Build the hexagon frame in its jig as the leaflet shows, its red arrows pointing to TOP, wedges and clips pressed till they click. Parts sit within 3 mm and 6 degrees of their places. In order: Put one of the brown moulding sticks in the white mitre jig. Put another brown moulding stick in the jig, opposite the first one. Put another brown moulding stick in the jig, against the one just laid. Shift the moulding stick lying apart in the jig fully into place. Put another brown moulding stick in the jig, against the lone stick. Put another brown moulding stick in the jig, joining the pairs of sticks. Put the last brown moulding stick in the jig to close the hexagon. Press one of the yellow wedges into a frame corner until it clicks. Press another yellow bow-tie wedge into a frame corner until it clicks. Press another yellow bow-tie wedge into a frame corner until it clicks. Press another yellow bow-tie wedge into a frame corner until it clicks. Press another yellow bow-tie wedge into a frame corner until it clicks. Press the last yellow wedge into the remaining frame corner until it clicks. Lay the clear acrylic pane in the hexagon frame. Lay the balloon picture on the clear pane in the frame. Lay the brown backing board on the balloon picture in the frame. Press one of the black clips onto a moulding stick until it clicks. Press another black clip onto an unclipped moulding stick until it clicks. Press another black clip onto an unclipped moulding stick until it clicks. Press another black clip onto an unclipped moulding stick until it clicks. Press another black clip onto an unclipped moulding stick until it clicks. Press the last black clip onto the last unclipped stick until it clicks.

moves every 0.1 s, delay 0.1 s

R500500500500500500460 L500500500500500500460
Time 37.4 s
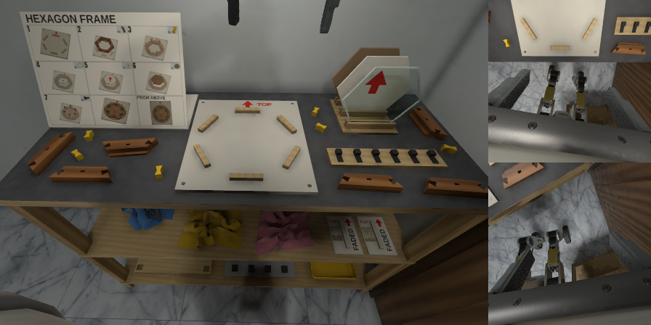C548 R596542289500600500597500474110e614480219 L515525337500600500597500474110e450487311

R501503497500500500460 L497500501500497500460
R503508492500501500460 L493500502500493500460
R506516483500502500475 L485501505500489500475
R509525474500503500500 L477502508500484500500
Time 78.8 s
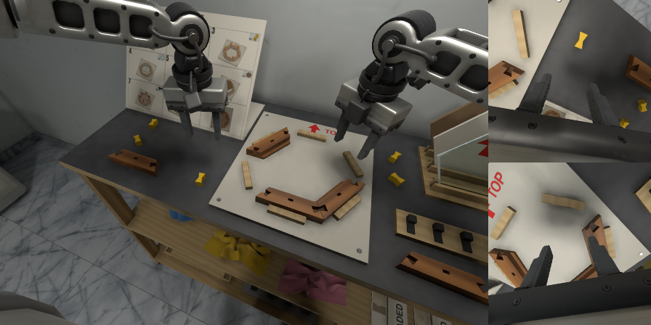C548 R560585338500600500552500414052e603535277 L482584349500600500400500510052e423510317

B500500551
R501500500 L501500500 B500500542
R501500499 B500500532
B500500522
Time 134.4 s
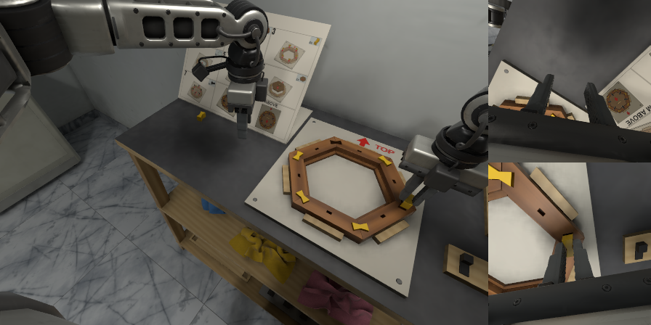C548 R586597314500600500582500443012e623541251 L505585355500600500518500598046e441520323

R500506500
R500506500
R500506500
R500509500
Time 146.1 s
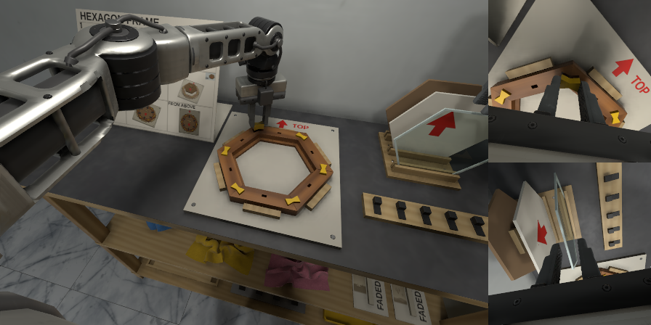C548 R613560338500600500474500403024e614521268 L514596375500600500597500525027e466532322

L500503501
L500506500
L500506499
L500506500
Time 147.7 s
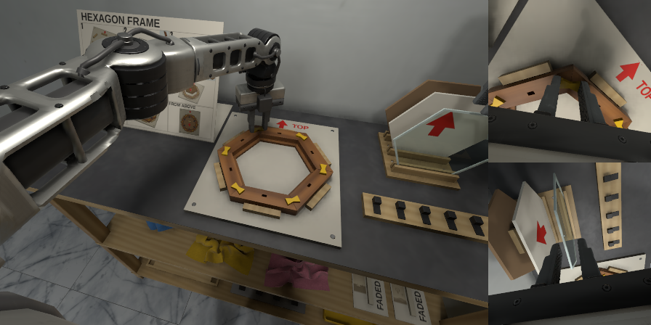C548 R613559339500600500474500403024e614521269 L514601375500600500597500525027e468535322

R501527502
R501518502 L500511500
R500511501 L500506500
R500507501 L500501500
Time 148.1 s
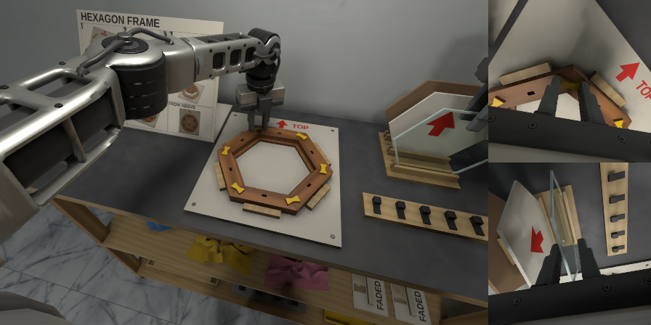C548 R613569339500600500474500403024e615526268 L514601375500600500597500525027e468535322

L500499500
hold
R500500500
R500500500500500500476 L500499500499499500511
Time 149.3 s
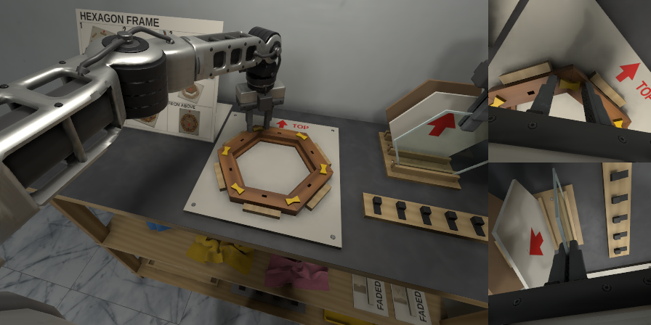C548 R613571338500600500474500403003e615526267 L514601375500600499597500526038e468534321

R500487500 L499486499
R500482500 L497479498
R499480500 L492473494
R499482500 L487470488
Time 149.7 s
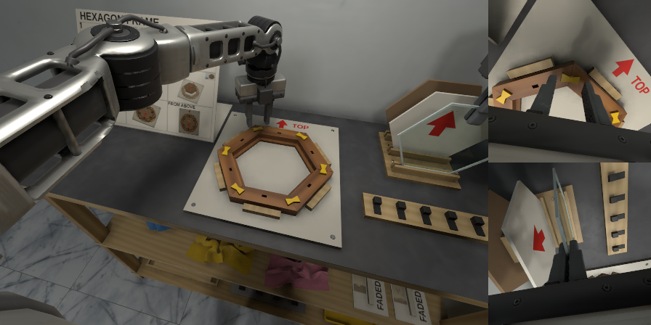C548 R613566338500600500474500404003e615524267 L514595374500600499597500526038e465531322

R498487500501500499500 L479469482
R496492500503500499500 L473469477e452476499
R490496501507500498500 L469468474500500500500
R483498501511500497500 L468468473
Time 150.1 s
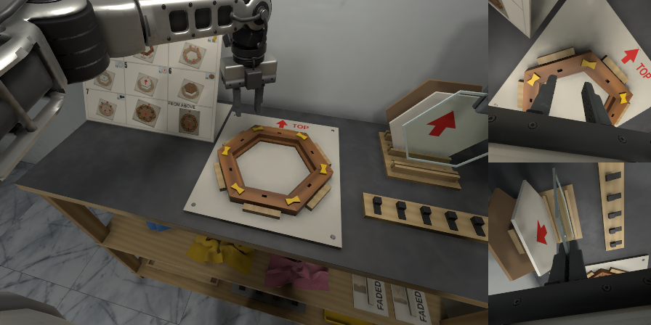C548 R612560338501600502474502403003e615522267 L505581367500600500597500526038e448521323

R473500501513500497500 L468469473
R465499501513500497500 L468470473
R459499501513500497500 L470473475
R455499501513500497500 L475478478
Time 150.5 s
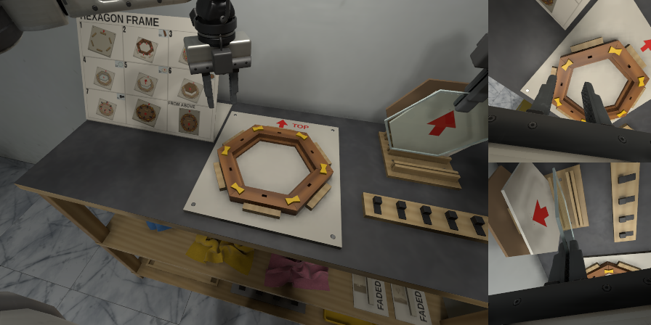C548 R603560339505598518474519405003e619524261 L493569357500600500597500526038e428513319

R454499500513500497500 L482486485
R453499500513500497500e495498507 L489492491500500500500
R453499501514500497500 L495497496
R453498500514500497500
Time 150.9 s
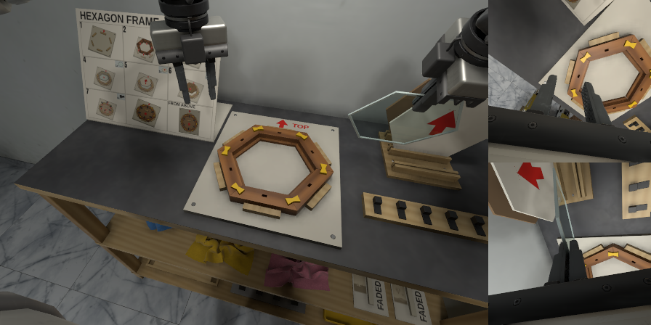C548 R581559340511591540476541412003e618524262 L482560349500600500597500526038e419511315

R453498500513500497500
R453498500513500497500
R453502500514500497500
R453506500514500497500
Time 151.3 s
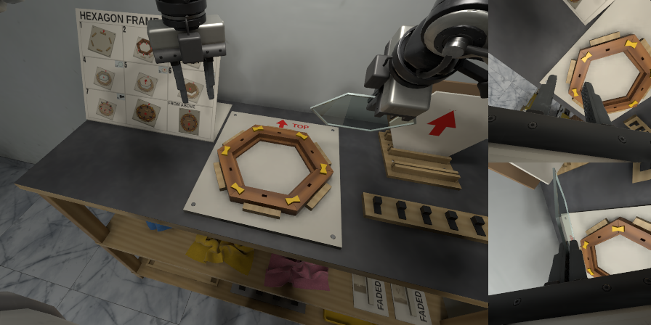C548 R560558340516580558479560423003e612524271 L482560348500600500597500526038e418511315

R453511499511500497500
R453517498508500498500
R454522498505499499500
R457525498
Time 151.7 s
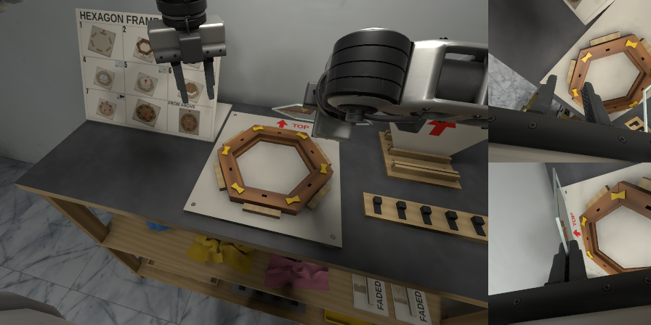C548 R539563340520568570482573434003e598527282 L482560348500600500597500526038e419511315

R464522498501500500500
R471518498
R481512498e481501507
R489507499e489496504
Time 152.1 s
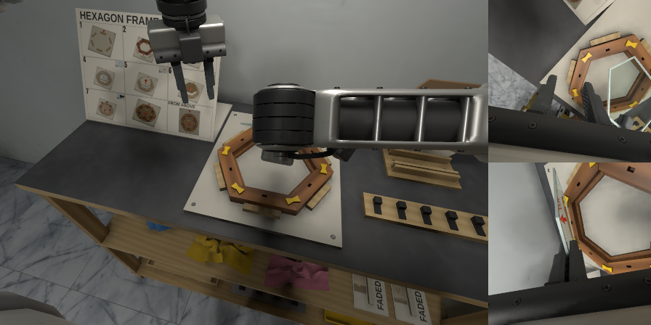C548 R523573339520567572482575436003e584533290 L482560348500600500597500526038e419511315

R495503499e494496502
hold
hold
hold
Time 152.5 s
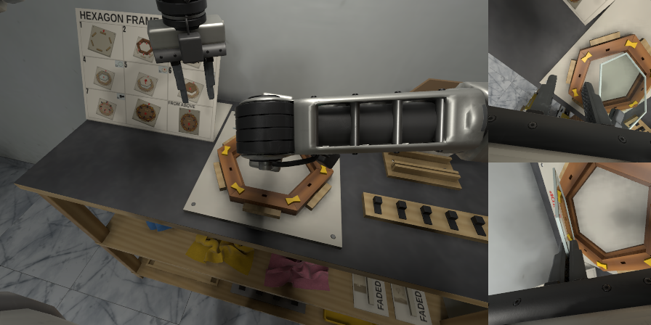C548 R520575339519567572482574436003e580532291 L482560348500600500597500526038e419511315

R501500501
R501501501
R501503501
R500505501
R500505500
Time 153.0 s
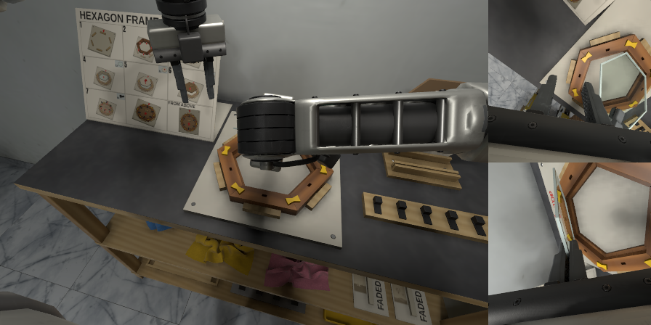C548 R520576339519567572482574436003e581532291 L482560348500600500597500526038e419511315

R500505499
R500506499
R500506500
R500505500
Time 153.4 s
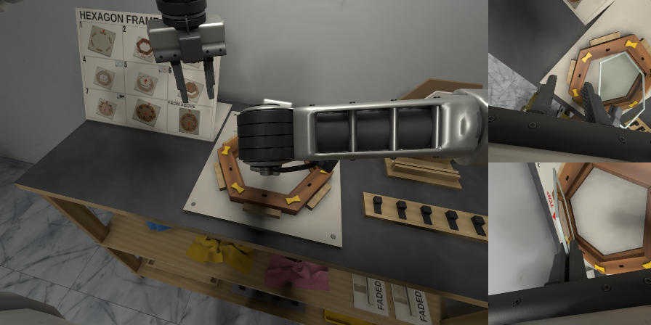C548 R520578339519567572482574436003e581533291 L482560348500600500597500526038e419511315

R500505500
R500504500
hold
hold
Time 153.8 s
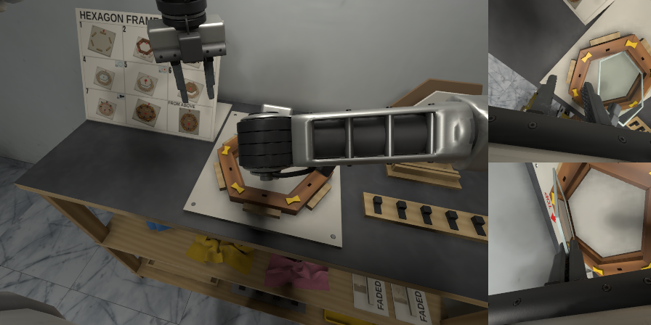C548 R520580339520566572482575436003e580534291 L482560348500600500597500526038e419511315

R500500500
R500499500499500500517
hold
hold
hold
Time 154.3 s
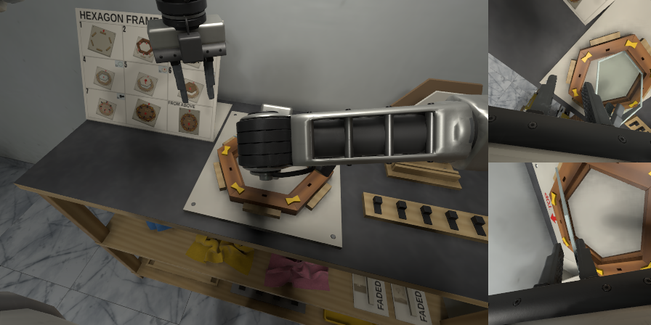C548 R520580339520567572482574436020e580534291 L482560348500600500597500526038e419511315

L499500499
L495500492
R500501500499500500510 L489500484
R499505499494500502500 L480499472e474500485
R499510499489500503511 L474499464e468499479
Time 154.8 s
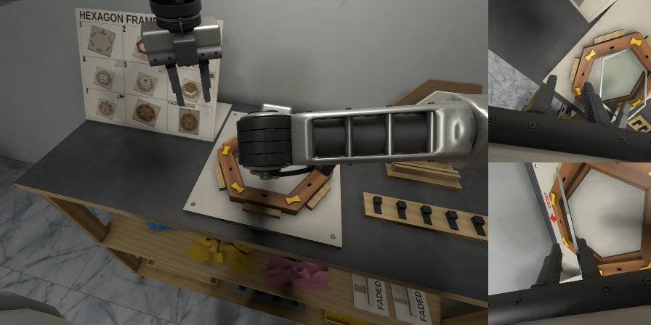C548 R520580339520567571482574435030e580534291 L480560345500600500597500526038e415511313

R499513497486500503500 L477500469
R499515496486499504510 L485501479
R499516496486500504500 L493500490
R500517495486500504500
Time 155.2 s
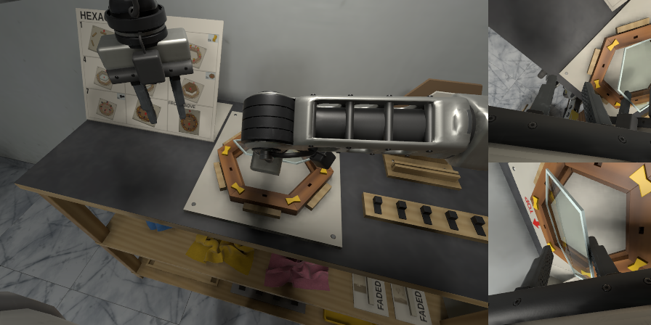C548 R520586338515581557479559422051e581536290 L470560332500600501597500526038e404512306

R499519494485500504500
R499518493486500503500
R497511490492500502500
R496504487
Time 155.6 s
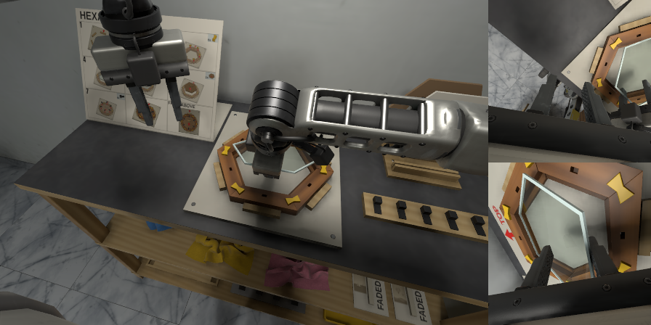C548 R519593335511592538476540411051e581540290 L470559332500600500597500526038e403512305

R498505491
R499509496
R500507498
R499502498
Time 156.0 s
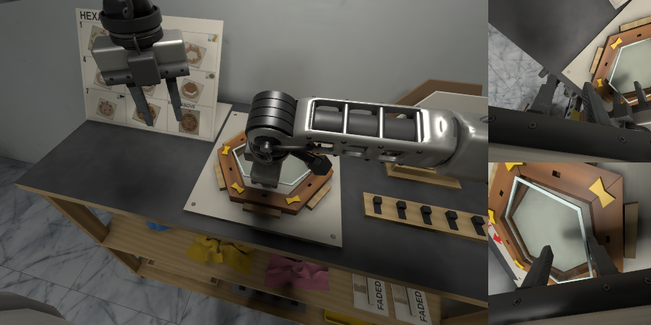C548 R518596331510593536475538411051e581542289 L470559332500600500597500526038e403512305

R499500496
R498500495
R499500495
R499499495
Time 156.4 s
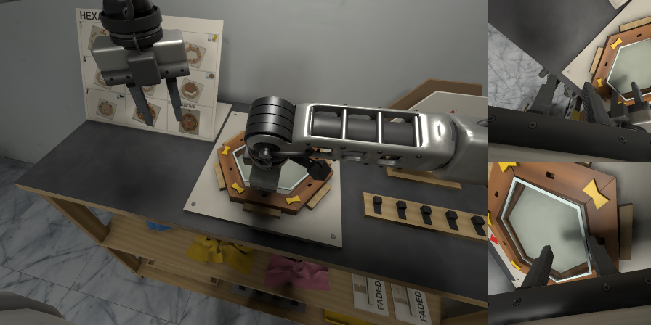C548 R517597330510593537476538411051e581542289 L470560332500600500597500526038e403512305

R500496497
R500492499
R500484500499500500500
R501478501497501501476
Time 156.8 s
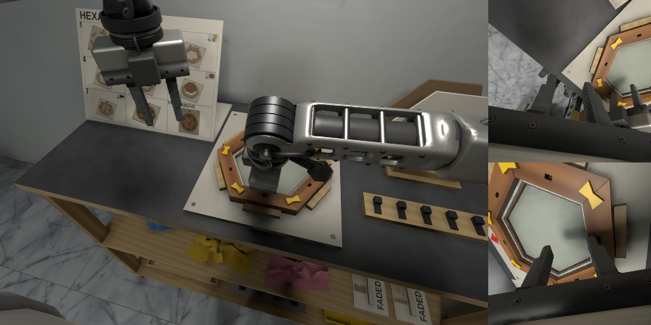C548 R517595329510593537476538411051e581541289 L470560332500600500597500526038e403512305

R503478505494504502500
R506482509490506504500
R507488512487507505500
R509495514487508505500
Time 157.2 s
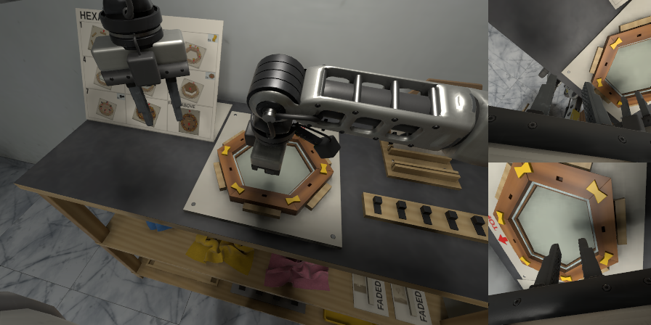C548 R518586331508596527470529409027e582537290 L470560332500600500597500526038e403512305

R508499514487508505500
R507500512487508505500
R505500509489506504500
R504500505493504502500
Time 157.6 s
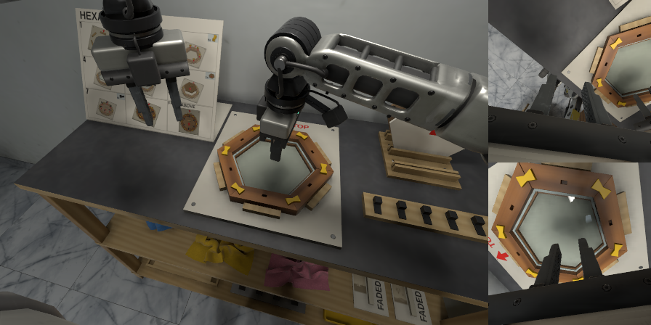C548 R522585336502600507457507410027e579537291 L470560332500600500597500526038e403512305

R502500502497502501500
hold
hold
B500500501
B500500508
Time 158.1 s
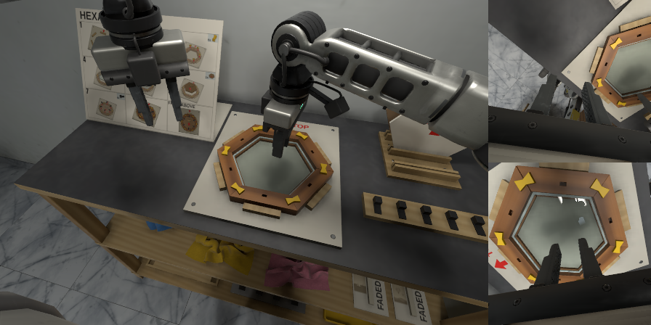C548 R523585338500600500454500411027e578537291 L470560332500600500597500526038e403512305

B500500521
R499500500 B500500535
R498500500 L499500499 B500500548
L499500499 B500500558
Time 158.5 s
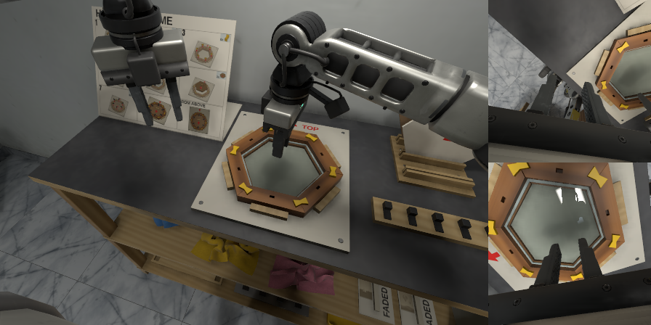C548 R523585338500600500454500411027e578537291 L470559332500600500597500526038e403512305

L499500500 B500500565
L499500500 B500500570
B500500571
R499500500 B500500569
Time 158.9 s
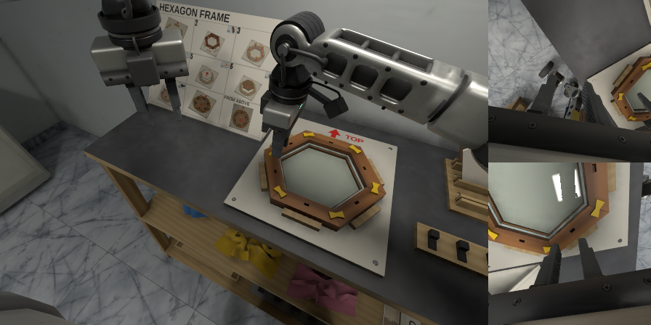C548 R523585338500600500454500411027e576537294 L469560332500600500597500526038e400512302

B500500564
B500500556
R501500500 B500500545
L501500500 B500500532
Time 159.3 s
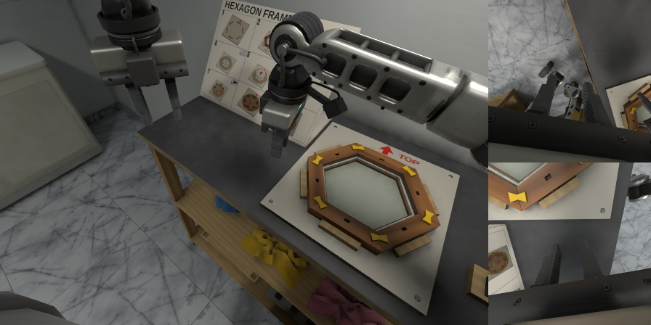C548 R523585338500600500454500411027e577537291 L469560331500600500597500526038e403512305

R502500500 B500500518
hold
L501500501
hold
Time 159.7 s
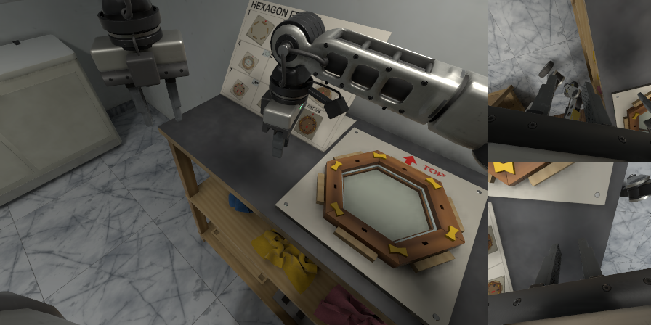C548 R523585338500600500454500411027e578537291 L470560331500600500597500526038e403512305

R500500500
hold
hold
R507498497
R515495494500501500500
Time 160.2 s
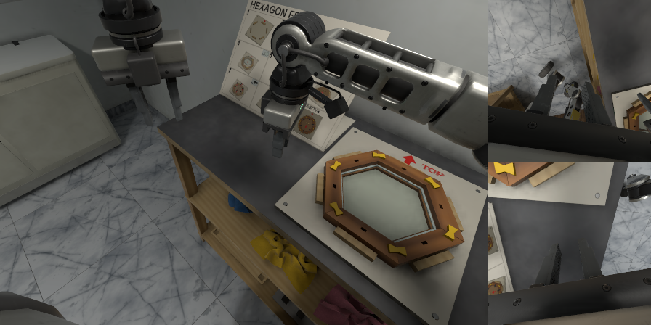C548 R523585338500600500454500411027e578537291 L470560332500600500597500526038e403512305

R528490489500502500500
R539487484500503500500
R545485482500503500500
R548484481500503500500
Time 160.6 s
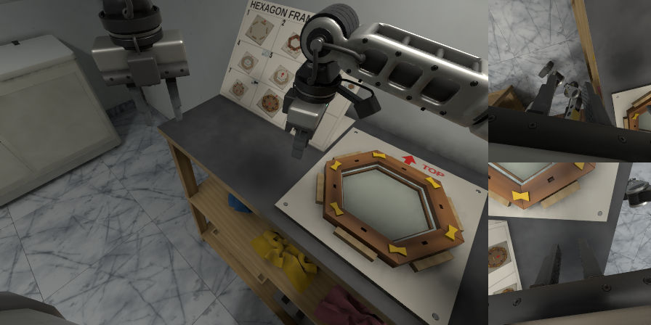C548 R535581333500600500451500413027e590536287 L470560332500600500597500526038e403512305

R548483480499503500500e539489475
R548483480499503500500e539482471
R548483481499503500500
R549484481499503500500
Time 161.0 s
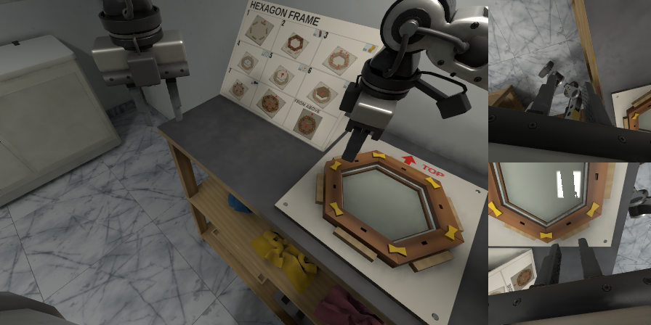C548 R556573324500600501447500415027e607531275 L470559332500600500597500526038e403512305

R549483480500502500500
R548484480500502500500
R548483481499503500500
R548483481499503499500
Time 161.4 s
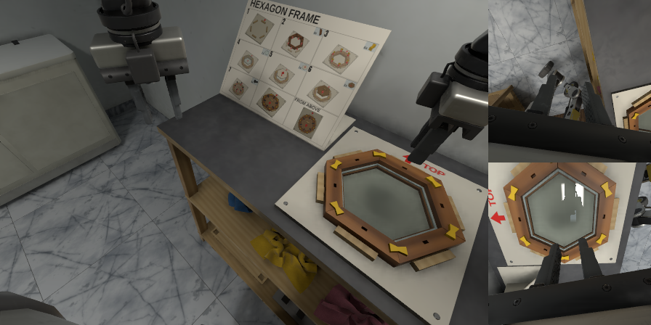C548 R577566315499600501444500417027e620528260 L470559332500600500597500526038e403512305

R548484481500503499500
R548486480500503500500
R548490480499503500500
R548494481499503500500
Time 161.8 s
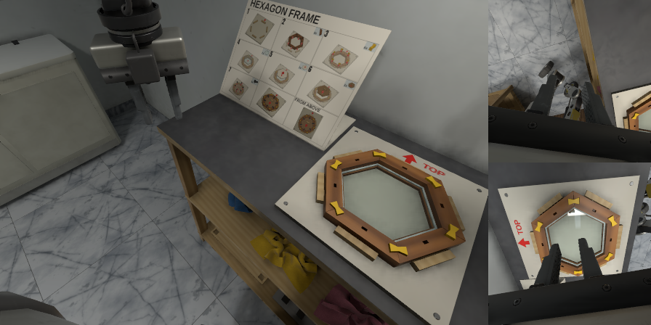C548 R596559308500600501441500419027e628526244 L470559332500600500597500526038e403512305

R548497481500503499500e507496470
R549499481500503499500
R548500481500503500500
R548501481500503500500
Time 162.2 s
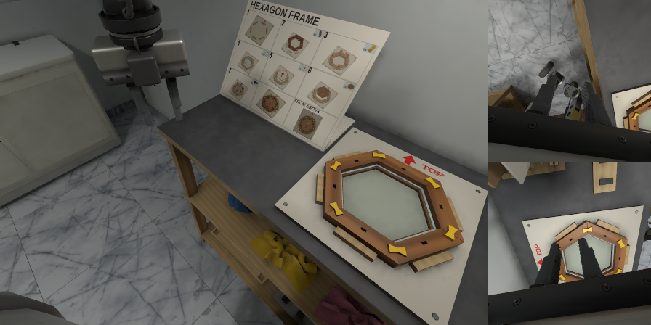C548 R620558298500600500437500422027e631526230 L470560332500600500597500526038e403512305

R548500481
R548500480500502500500
R548500480500503500500
R548500481500503499500
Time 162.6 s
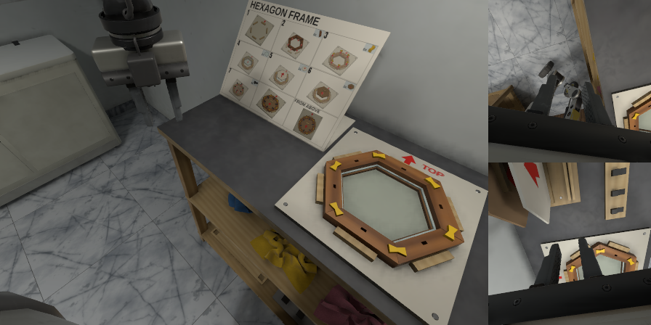C548 R641558289499600500434500425027e632526221 L470560332500600500597500526038e403512305

R546500482500503499500
R542501483499503499500
R531503487500503499500
R519505493
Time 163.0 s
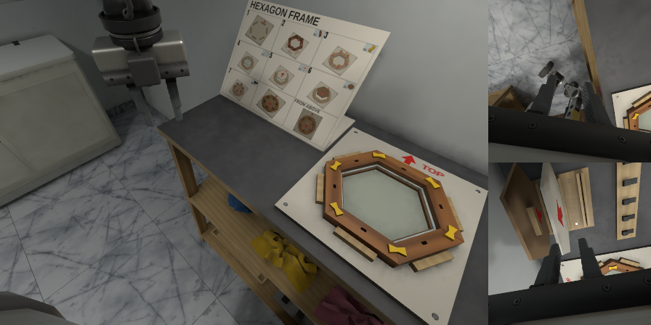C548 R661558280500600500431500428027e631526219 L470560332500600500597500526038e403512305

R509503497
R503501500
hold
hold
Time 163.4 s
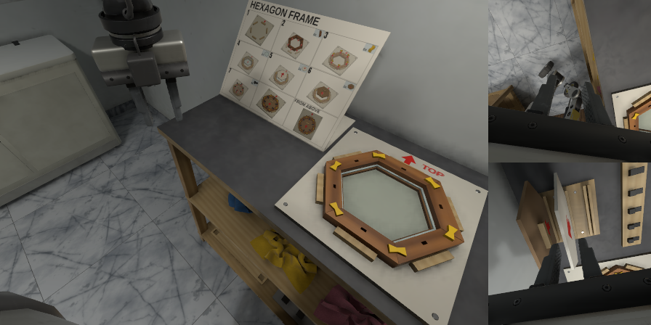C548 R666559278500600500430500429027e631526218 L470560332500600500597500526038e403512305

R499513500
R499525500
R500524500
R500517501
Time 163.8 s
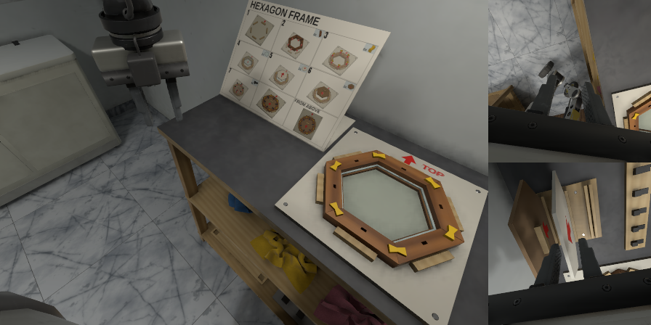C548 R666566278500600500430500429027e631527217 L470560332500600500597500526038e403512305

R499510500
R500506500
R500503500
hold
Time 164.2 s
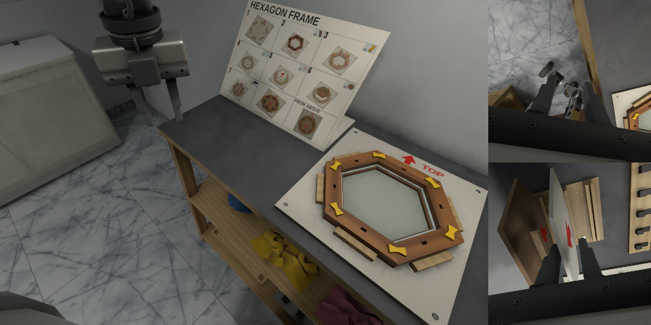C548 R666570278500600500430501429027e631528216 L470560332500600500597500526038e403512305

R500500500499500500500
R500500500499500500473
hold
hold
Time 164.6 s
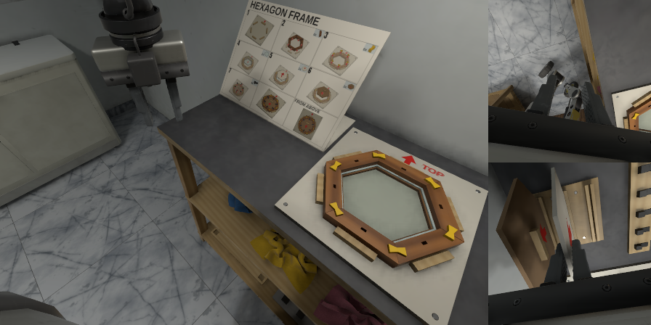C548 R666570278500600500430500429005e631528216 L470560332500600500597500526038e403512305

hold
R500499500
R500496500
R500492500
R500486500
